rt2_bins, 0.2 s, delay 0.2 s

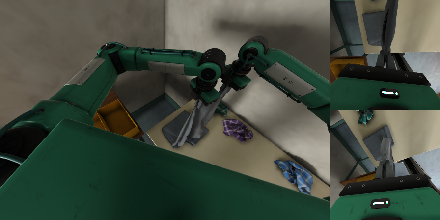R 548 -138 483, -7 7 -100, -72 -70 0, 7. L 452 -41 482, 6 -7 -100, -72 -70 1, 8. Base. Head 17 57. Camera 124 19 898, 51 16 -84, 29 -96 0

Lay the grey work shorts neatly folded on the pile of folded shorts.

0 133 117 124 129 127 146 243 127 109 124 129 128 146 243 128 128 128 128 128
